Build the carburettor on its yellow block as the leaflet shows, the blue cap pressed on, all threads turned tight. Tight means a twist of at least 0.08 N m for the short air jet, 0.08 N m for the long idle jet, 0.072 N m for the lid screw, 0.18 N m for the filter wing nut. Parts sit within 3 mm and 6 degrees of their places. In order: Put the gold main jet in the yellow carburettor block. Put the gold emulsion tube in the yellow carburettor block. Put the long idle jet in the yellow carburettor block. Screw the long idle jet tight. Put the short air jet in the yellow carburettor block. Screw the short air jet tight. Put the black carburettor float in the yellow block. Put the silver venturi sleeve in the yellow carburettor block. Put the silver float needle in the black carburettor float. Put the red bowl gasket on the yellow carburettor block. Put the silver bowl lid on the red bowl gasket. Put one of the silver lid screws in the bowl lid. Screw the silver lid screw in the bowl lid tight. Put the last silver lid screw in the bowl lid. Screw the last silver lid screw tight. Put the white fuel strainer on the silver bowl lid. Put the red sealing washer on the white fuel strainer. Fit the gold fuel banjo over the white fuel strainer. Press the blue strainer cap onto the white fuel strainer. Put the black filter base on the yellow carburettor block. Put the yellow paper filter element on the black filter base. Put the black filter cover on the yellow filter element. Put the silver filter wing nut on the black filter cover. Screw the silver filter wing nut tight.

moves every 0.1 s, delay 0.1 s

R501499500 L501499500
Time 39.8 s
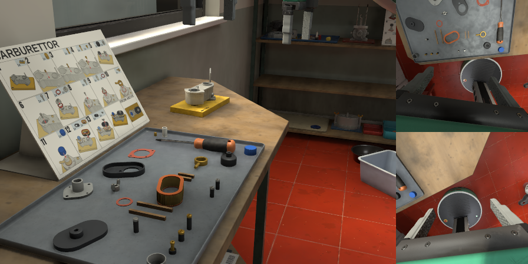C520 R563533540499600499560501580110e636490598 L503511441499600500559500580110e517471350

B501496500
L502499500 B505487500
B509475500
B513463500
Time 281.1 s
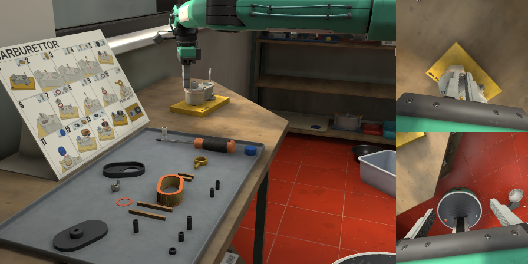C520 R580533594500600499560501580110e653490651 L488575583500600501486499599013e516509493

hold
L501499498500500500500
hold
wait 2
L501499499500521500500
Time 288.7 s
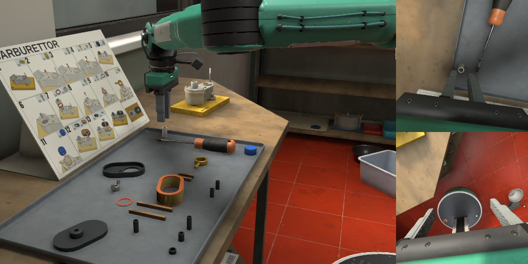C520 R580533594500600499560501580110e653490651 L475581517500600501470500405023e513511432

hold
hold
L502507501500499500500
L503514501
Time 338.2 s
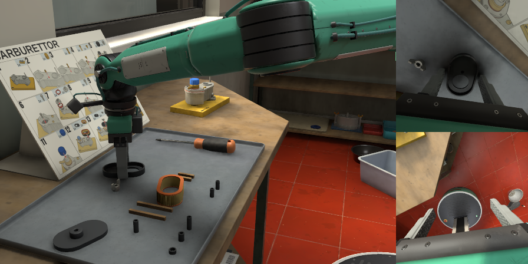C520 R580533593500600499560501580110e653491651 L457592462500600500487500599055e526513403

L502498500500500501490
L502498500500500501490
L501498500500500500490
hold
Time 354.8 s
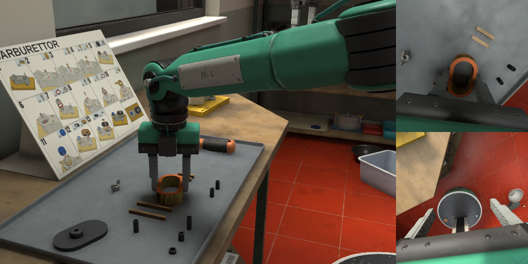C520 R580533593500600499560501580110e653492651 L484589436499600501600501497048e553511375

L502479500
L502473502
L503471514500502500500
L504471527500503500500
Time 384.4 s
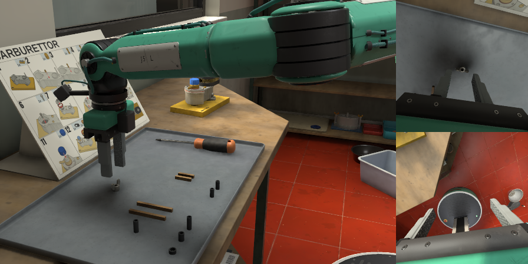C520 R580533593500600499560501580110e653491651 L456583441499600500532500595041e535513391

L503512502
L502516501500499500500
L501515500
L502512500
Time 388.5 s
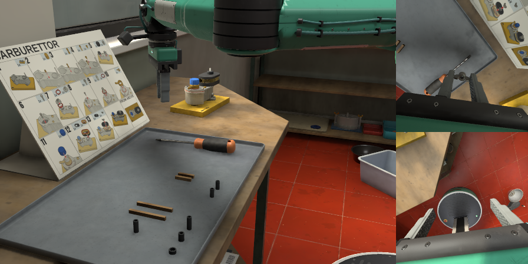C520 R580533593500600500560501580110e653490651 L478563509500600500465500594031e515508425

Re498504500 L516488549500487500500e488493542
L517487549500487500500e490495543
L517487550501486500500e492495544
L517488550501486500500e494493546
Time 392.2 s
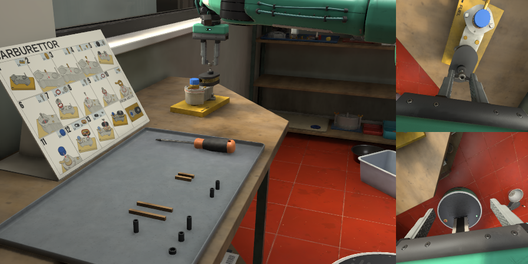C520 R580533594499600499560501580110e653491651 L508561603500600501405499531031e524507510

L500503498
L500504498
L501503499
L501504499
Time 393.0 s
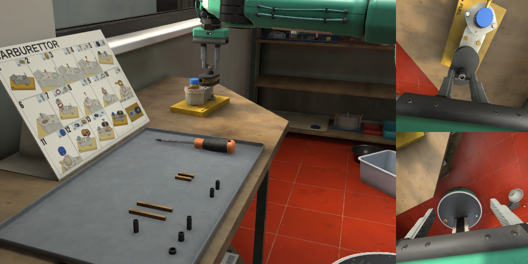C520 R580533594499600499560501580110e653491651 L508564603500600501405499531031e524508510

hold
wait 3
L501499498500522500500
L501499497499543500500
L501499497499551500500
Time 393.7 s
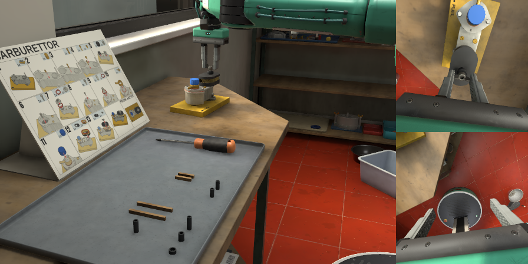C520 R580533594499600499560501580110e653491651 L508564603500600501419499559031e524509510

Re499501500 L501499497500552500500e502500503
L501499498500552500500
L501499497499552500500
L501499497499552500500e502502503
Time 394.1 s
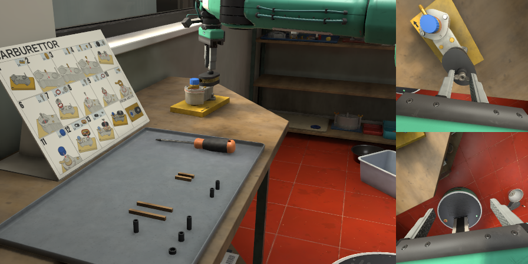C520 R580533594499600499560501580110e653491651 L508564603500600501485499599031e524509510

L501499497500552500500
L501499497500552500500
Re499502499 L501499497499552500500e503500504
L501499497499552500500
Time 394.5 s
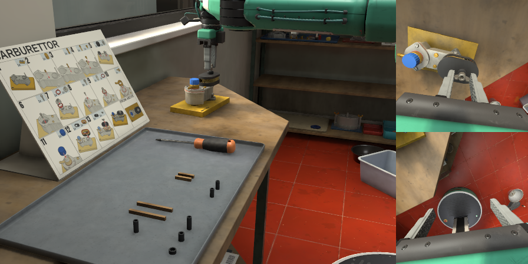C520 R580533594499600499560501580110e653491651 L508564604500600501559499581031e524509510

L501499497499552500500
L501499497499552500500
Re499501500 L501499497500552501500e502499503
L500499497500552501500
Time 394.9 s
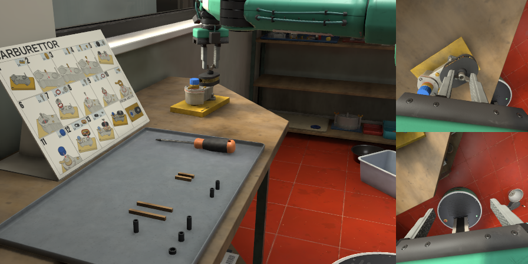C520 R580533594499600499560501580110e653490651 L508564604500600502599500515031e524509510

L500499497499552501500
L500499497499552501500
L500499497500551501500e502499502
Re499505501 L500499497500552501500
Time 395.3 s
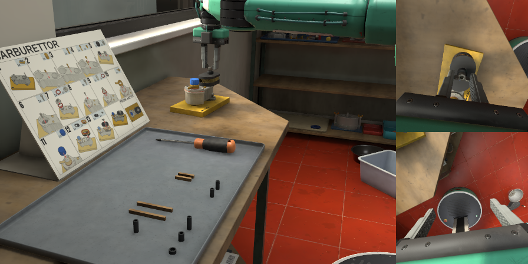C520 R580533594499600499560501580110e653490651 L508564604500600501581501441031e524509510

L500499497500552501500
L500499497500552501500
L500499497500552500500e501500502
L500499497500551500500
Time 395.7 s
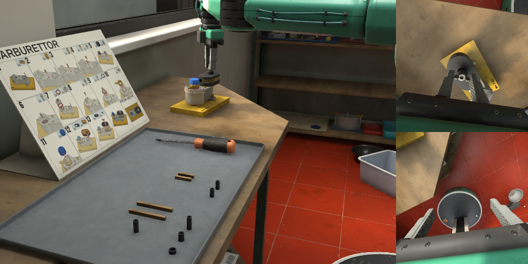C520 R580533594499600499560501580110e653491651 L508564604500600501525501403031e524510510

L500499497500551500500
L500499497500552500500e501501502
L500499497500552500500
L500499497500552500500
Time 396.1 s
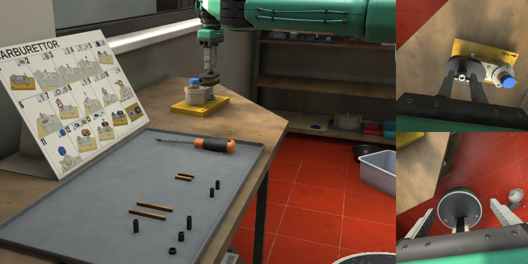C520 R580533594499600499560501580110e653491651 L508564603500600501449501414031e524509510

L500499497500549500500
L500499498500534500500e501500502
L500499498500518500510
L500499498500507500509
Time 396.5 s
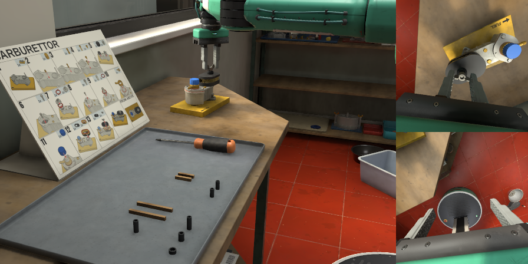C520 R581533594499600499560501580110e653491651 L508564603500600501409500459037e524510510

hold
hold
L501499499500497500500
L501499498500479500500
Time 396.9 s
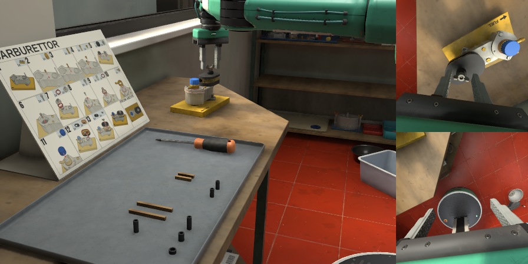C520 R580533594499600499560501580110e653491651 L508564603500600501409500459040e524510510

L501499498500459500500
L500499498500451501500e501500502
L500499499500450501500
L501499499500450500500e501500502
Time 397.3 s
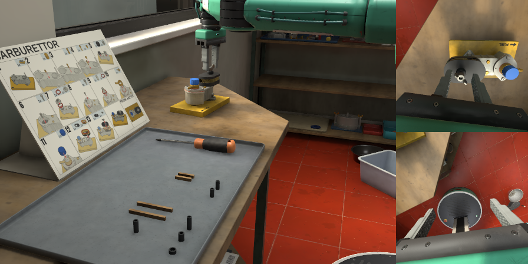C520 R580533594499600499560501580110e653491651 L508564603499600501456500410040e524510510

L501500498500450500500
L500498499500449500500
Re500501500 L501499499500449500500e502499503
L501499499500449500500
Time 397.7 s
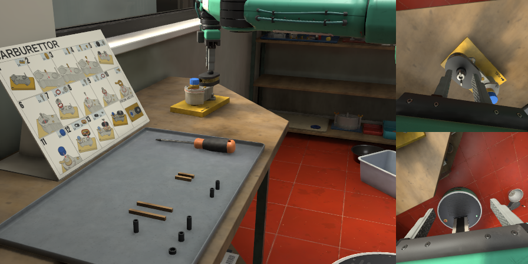C520 R580533594499600499560501580110e653491651 L508565603500600500531500405040e524509510

L500498498500450500500
L500499498500450500500e502501503
L501500499500449500500
L501499499501449500500
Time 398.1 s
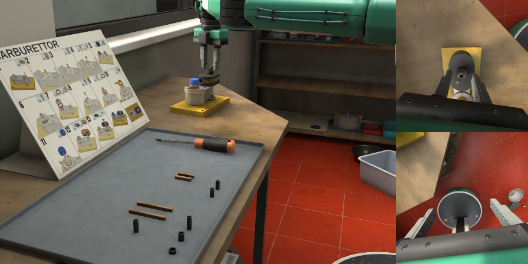C520 R580533594500600499560501580110e653491651 L508565603500600500589500454040e524509510

L501499499501450500500e501500502
L500499498500449500500
L501499499500449500500
Re499502499 L501500499500450500500e502501504
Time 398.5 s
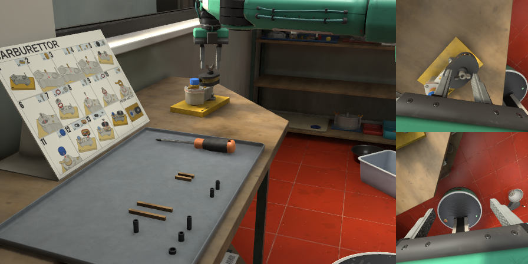C520 R580533594499600499560501580110e653490651 L508564603500600501598500520040e524509510

L500499499500450500500
L500498498500449500500
L501498498500450500500e502500503
L501499499501450500500
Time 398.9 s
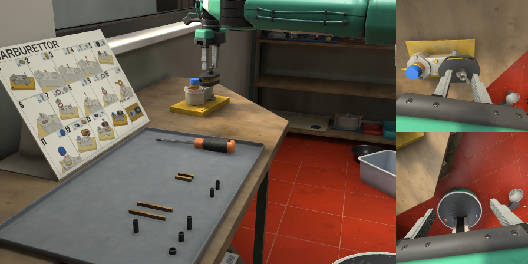C520 R580533594499600499560501580110e653490651 L508565603500600500548500588040e524509510

L501499499501450500500
L500499498500449500500e502500502
L500499499500452500500
L501499499501467500500
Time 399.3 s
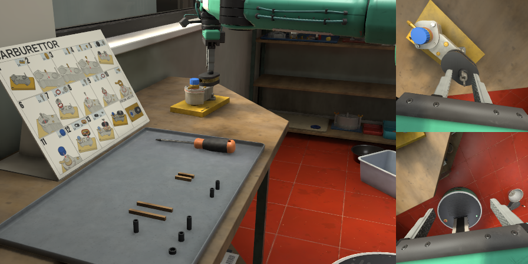C520 R580533594499600499560501580110e653490651 L508564603499600500475499597040e524509510

L501499499501484500500
L500499499500494500500
L501499499
hold
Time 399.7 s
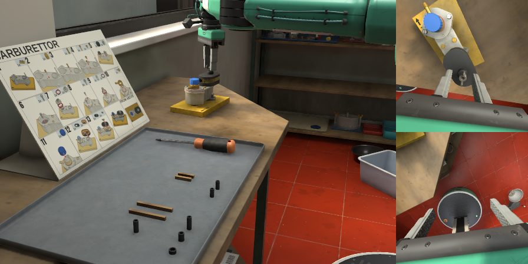C520 R580533594499600499560501580110e653490651 L508565603500600501460499592040e524509510

L501499498500500500461
hold
hold
L501499498
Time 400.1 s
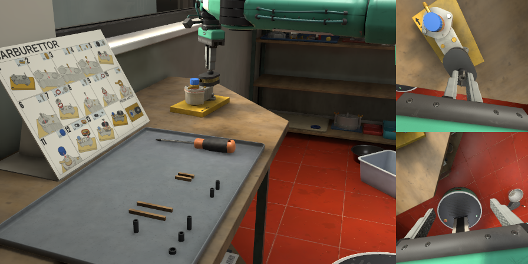C520 R580533594499600499560501580110e653490651 L508565603499600501460499592014e524509510

hold
hold
hold
Re499502500 L501499497500522500500e502499502
L501499497500544500500
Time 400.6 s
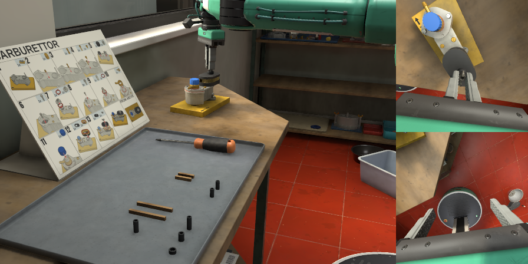C520 R580533594499600499560501580110e653490651 L508565603499600501473499596014e524509510

L501499497500551500500
L501499497499551500500e502502503
Re497505500 L501499497499551500500
L501499496499551500500e502502502
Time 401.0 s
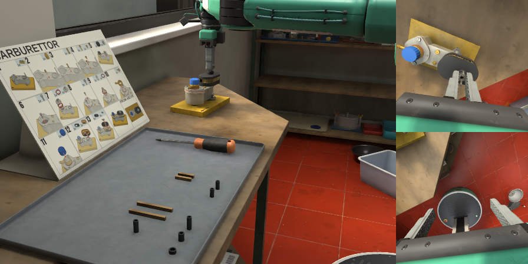C520 R580533594499600499560501580110e653491651 L508565604500600501547499588014e524509510

L501499496499551500500e502501502
L501499496499551500500e502501502
L501499496499551500500e502502503
Re500500500 L501499496499551500500e502501503
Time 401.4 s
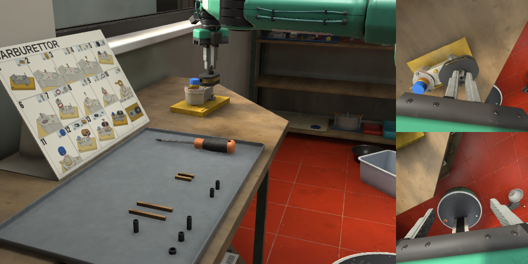C520 R580533594499600499560501580110e653491651 L508565604500600502595500530014e524509510

L500499496499551501500e502502502
L500499496499552501500e502502503
L500499496499551500500e503499503
L500499496499551500500
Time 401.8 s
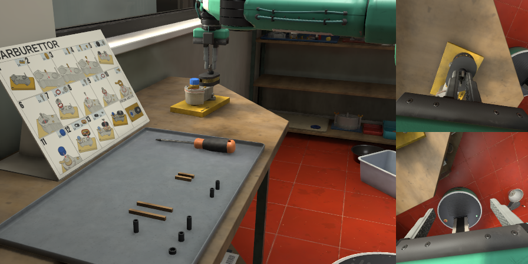C520 R580533594499600499560501580110e653491651 L508565604500600501589500455014e524509510

L500499496499552501500
L499499496500551501500
L499499496500551500500e501502502
L499499496500551500500e501500502
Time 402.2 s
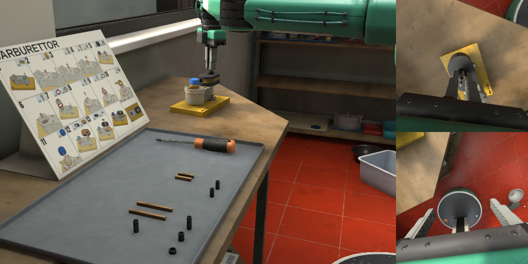C520 R580533594499600499560501580110e653491651 L509565604500600501532501405014e524510510

L499499496500551501500e501500502
L499499496500551501500e501501503
L499499497500551501500e501502503
L499499497500551501500
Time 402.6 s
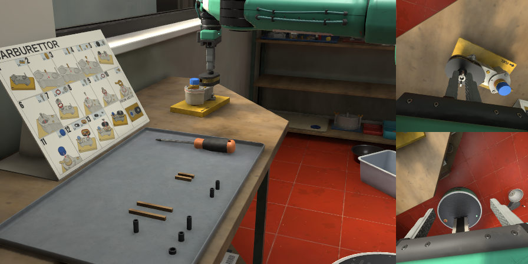C520 R581533594499600499560501580110e653491651 L509565603500600501457501410014e524510510

L499499497500551501500
L499499497500549500500e501500503
L499499497500534500500
L499499497500517501525
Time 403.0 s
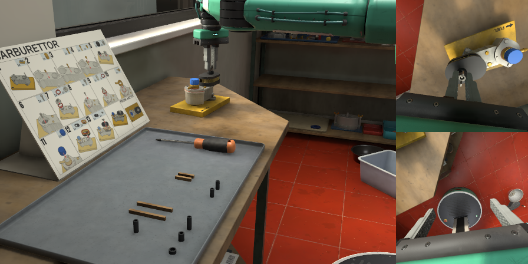C520 R580533594499600499560501580110e653491651 L508565603500600501411501455014e524510510

L499499497500507501500
hold
L501499499
L501499499500497500500
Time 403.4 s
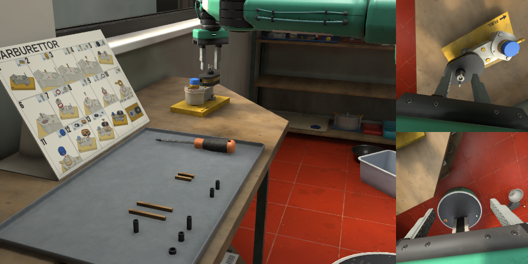C520 R580533594499600499560501580110e653491651 L508565603500600501408500461039e523510509

L501499499500479500500
L501499499500459500500e502501505
L501499499500451500500
L500499499500450500500e502500504
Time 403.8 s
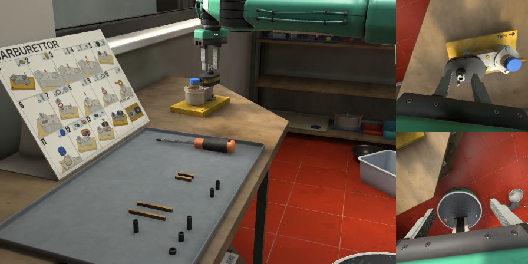C520 R580533594499600499560501580110e653491651 L508565603499600501439500421039e524510510

L500499499500449500500
L501498499500449500500
L501499498500450500500e501501503
L500499498500449500500
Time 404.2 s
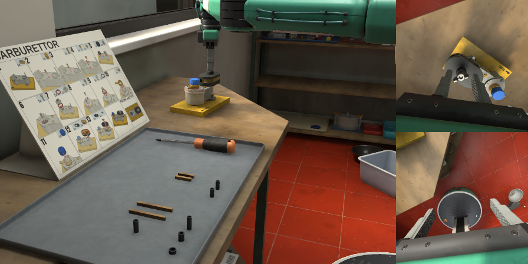C520 R580533594499600499560501580110e653491651 L508565603500600500512500401039e524510510

Re500501500 L500499499501449500500e502499503
L501500499501450500500
L501499498500450500500
L501499498500449499500e502502504
